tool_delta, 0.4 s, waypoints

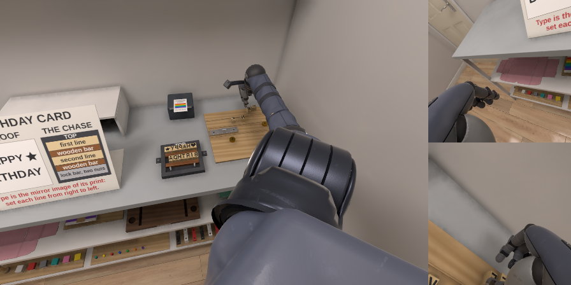R 141 576 770, 13 99 2, -18 1 98, 14, tips 15 26 125, 15 67 125, 6 43 74, -10 40 66, -21 39 60. L -600 554 1, 0 100 0, 87 0 -49, 96, tips 15 12 123, 21 -106 124, 4 -106 125, -13 -107 122, -28 -104 102. Base. Head -60 48. Camera 653, 0 75 67, 100 0 0

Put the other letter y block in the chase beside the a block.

R451516518499498500501t500500499i500501500m499500500r500500499l500500499 L500500500 B500500500 E500500
